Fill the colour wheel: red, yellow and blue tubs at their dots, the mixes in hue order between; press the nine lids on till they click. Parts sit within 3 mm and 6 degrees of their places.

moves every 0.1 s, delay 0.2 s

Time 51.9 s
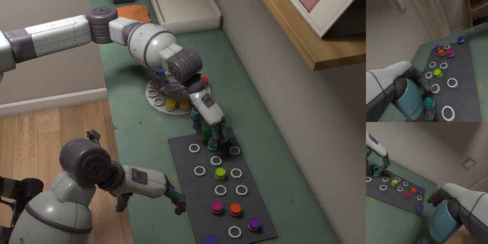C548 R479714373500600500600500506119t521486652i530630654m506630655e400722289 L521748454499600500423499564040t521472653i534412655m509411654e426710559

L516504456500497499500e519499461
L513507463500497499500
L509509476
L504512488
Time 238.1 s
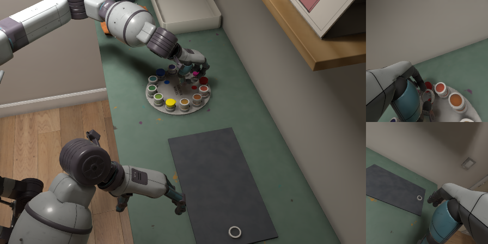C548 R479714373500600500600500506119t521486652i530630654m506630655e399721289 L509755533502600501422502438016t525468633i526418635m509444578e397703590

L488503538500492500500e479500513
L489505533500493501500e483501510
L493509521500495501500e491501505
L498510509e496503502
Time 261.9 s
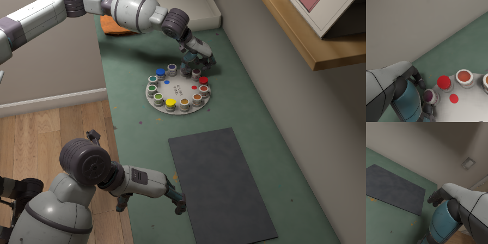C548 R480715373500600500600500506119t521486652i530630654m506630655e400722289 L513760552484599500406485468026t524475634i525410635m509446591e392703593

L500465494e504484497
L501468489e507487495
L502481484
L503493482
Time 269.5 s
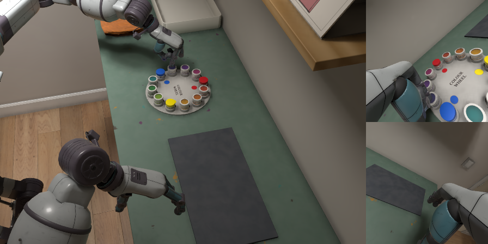C548 R479715373500600500600500506119t521486652i530630654m506630655e399722289 L488755558501600500400501503000t529447600i526441653m508446593e357702608

L471493473i500502500
L471498473
L472504472
L474508474i500501500
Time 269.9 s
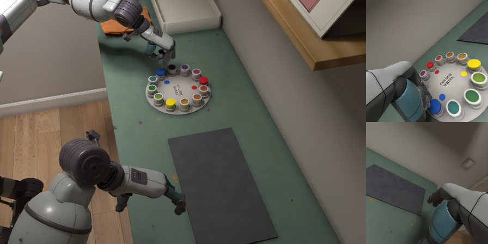C548 R479714373500600500600500506119t521486652i530630654m506630655e400721289 L478751549501600500400501503000t530445600i526440654m508446593e354701609

L484512484i500500501
L495515494i500501500
L500516500
L500518500
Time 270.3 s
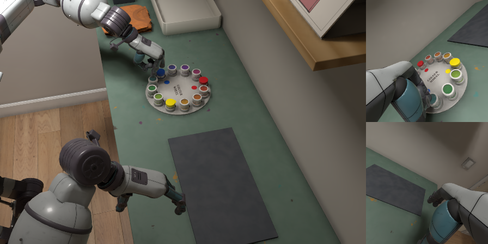C548 R479714373500600500600500506119t521486652i530630654m506630655e400721289 L470754540501600500400501503000t530445600i526440654m508446593e350702610

L499518500i500499500
hold
hold
Li499497501
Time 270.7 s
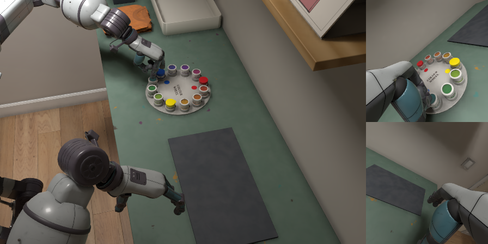C548 R479714372500600500600500506119t521486652i530630654m506630655e399721289 L470755540502600500400502503000t530446600i526442653m508446593e350702610

L499515500
L499503500
L500492498e505494499
L501488487
L500488475i500499500
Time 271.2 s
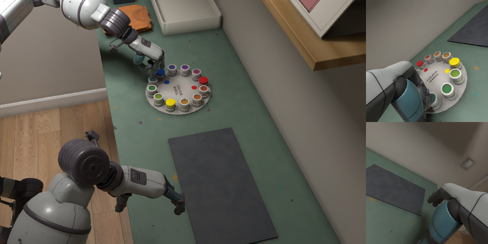C548 R479714373500600500600500506119t521486652i530630654m506630655e399722289 L470755540501600500400501503000t530446600i526440654m508446593e349702610

L499497469i500501500
L500505472
L500512483
L501515494
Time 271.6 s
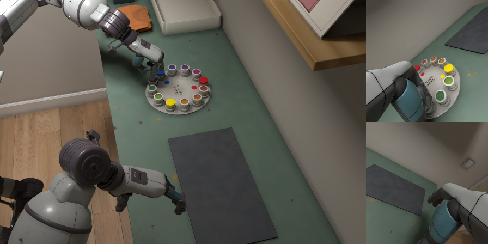C548 R479714373500600500600500506119t521486652i530630654m506630655e400721289 L470751531501600500400501503000t530446600i526440654m508446593e356701609

L500516499
L499518500i500499500
L499518501i500499500
Li500500501
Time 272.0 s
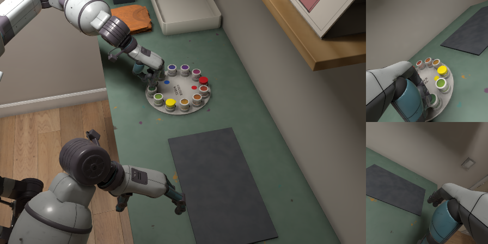C548 R479714373500600500600500506119t521486652i530630654m506630655e400721289 L470755527501600500400501503000t530446600i526442653m508446593e359703608

hold
Li500499500
L498515500i499497501
L499503500i499497501
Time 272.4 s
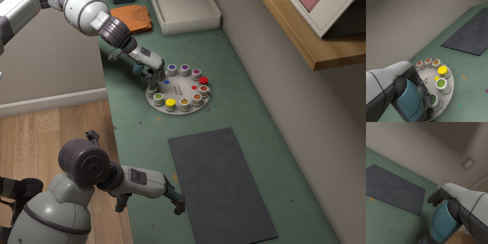C548 R479714373500600500600500506119t521486652i530630654m506630655e399721289 L470755527502600500400502503000t530446600i526443653m508446593e359703608

L500492498i499496501
L506488489e516495495
L512489479i500499500e526495492
L515497474
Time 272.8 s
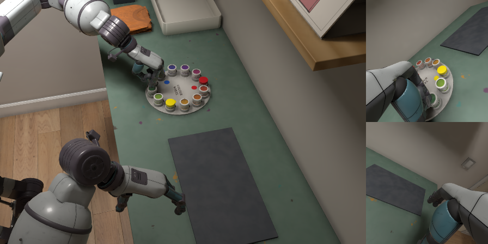C548 R480715373500600500600500506119t521486652i530630654m506630655e399722289 L470754527501600500400501503000t530446600i526440654m508446593e359703608

L515505475
L509512485
L503515495
L500515500
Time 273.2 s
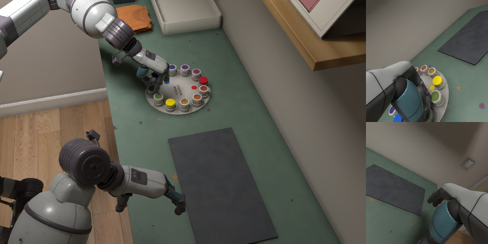C548 R479714373500600500600500506119t521486652i530630654m506630655e399721289 L475752517500600500400500503000t530446600i526441653m508446593e371703604

L498517501
L499518501i499497501
Li500499501
Li499497501
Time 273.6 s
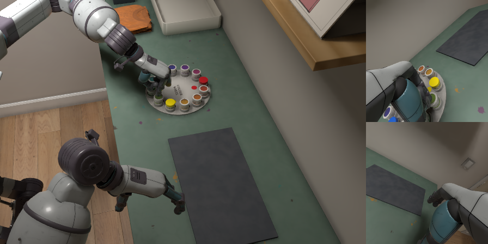C548 R479714373500600500600500506119t521486652i530630654m506630655e399721289 L476755515502600500400502503000t529447600i526441653m508446593e372704603

hold
L498516500i500498501
L498504500
L501492500i499497501
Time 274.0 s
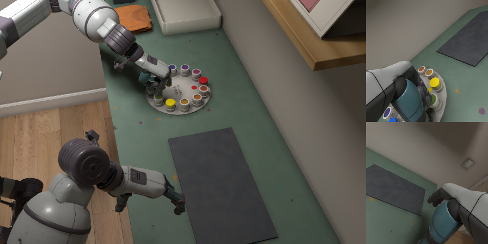C548 R479714373500600500600500506119t521486652i530630654m506630655e399721289 L477755515502600499400502503000t530446600i526442653m508446593e372704603

L515488496e515493494
L530488491i499500500e529494487
L537494488i500501500e532498485
L539499489e532501483
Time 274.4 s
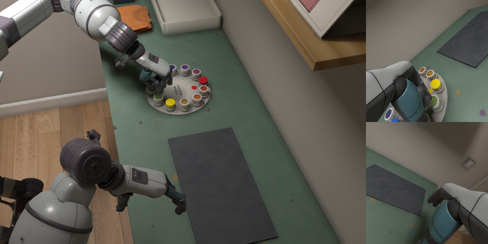C548 R480714373500600500600500506119t521486652i530630654m506630655e400722289 L479753515501600500400501503000t530446600i526439654m508446593e375703602

L539503490i500501500e531502482
L535507491e528504483
L522511494
L508514498
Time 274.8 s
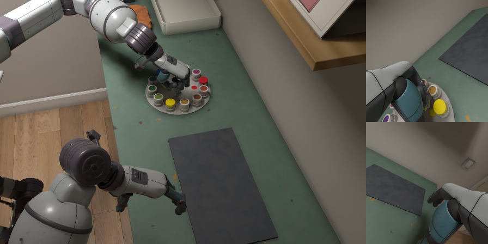C548 R479715373500600500600500506119t521486652i530630654m506630655e399721289 L495752510499600500400499503000t530445600i526439654m508446593e389703595

L500515501
L498518502
L499518501
hold
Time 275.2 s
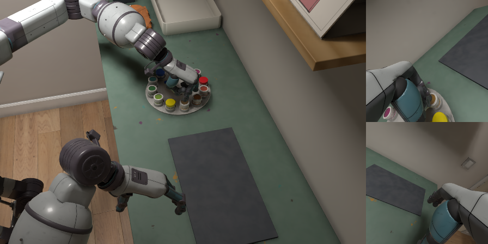C548 R479714373500600500600500506119t521486652i530630654m506630655e400722289 L501755508501600500400501503000t530446600i526441653m508446593e393705592

hold
hold
L498504501
L500492502i500497501
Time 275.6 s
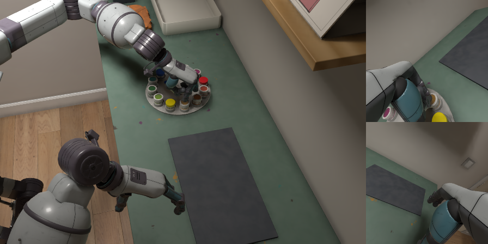C548 R479714373500600500600500506119t521486652i530630654m506630655e400722289 L502755508502600499400502503000t530446600i526442653m508446593e393706592

L511488507e503492498
L521488512i500499500e506492496
L526496515i499500500e509497494
L526505514e509502494
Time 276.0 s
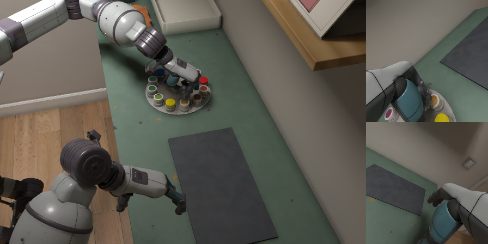C548 R480715373499600500600501506119t521486652i530630654m506630655e400721289 L503753509500600500400500503000t530446600i526440654m508446593e394704592

L517512509
L506515503
L499516500i500501500
L498518500
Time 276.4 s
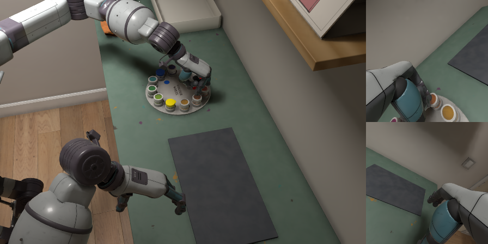C548 R480715373500600500600500506119t521486652i530630654m506630655e400722289 L513754515500600500400500503000t530446600i526439654m508446593e397704589

L498518501
hold
hold
L498518500
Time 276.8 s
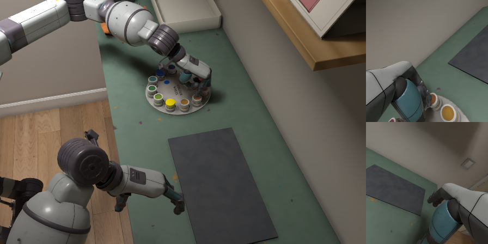C548 R479714373500600500600500506119t521486652i530630654m506630655e400722289 L514755515502600500400502503000t530446600i526441654m508446593e397706589

L498515500
L498504500
L499492502
L505488511i500501500e499491501
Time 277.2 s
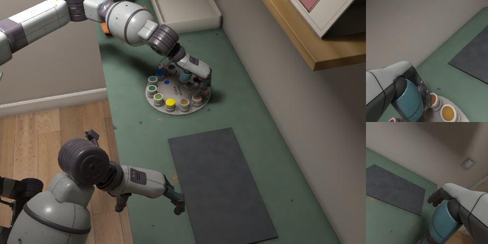C548 R479714373500600500600500506119t521486652i530630654m506630655e400722289 L514755515502600499400502503000t530446600i526440654m508446593e397706590

L511488522
L514497527
L514505526
L510512516
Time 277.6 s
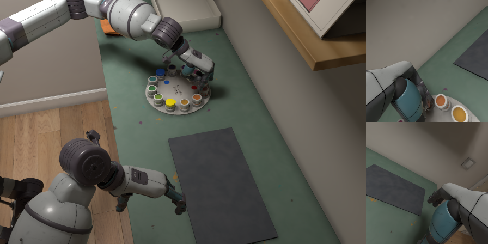C548 R479714373500600500600500506119t521486652i530630654m506630655e400721289 L516751521500600500400500503000t530446600i526440654m508446593e397703590

L504516505
L500516500
L499517499i500499500
L499518500
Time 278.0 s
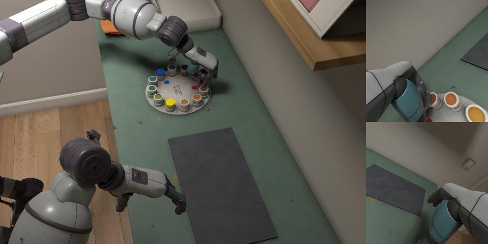C548 R479714373500600500600500506119t521486652i530630654m506630655e399721289 L520755527501600500400501503000t530446600i526441653m508446593e396705590

hold
Li499497501
hold
L499515500e500499500
L499503500
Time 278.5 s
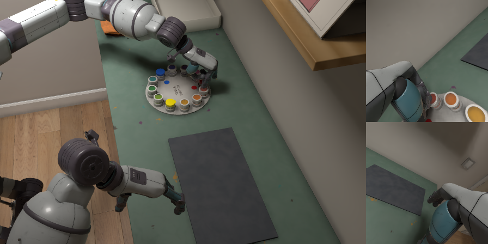C548 R479714373500600500600500506119t521486652i530630654m506630655e399721289 L520755527502600499400502503000t529447600i526442653m508446593e396706590

L499488499
L500467498i500498501
L498449496i500499500e505480497
L494445490i500501500e506477496
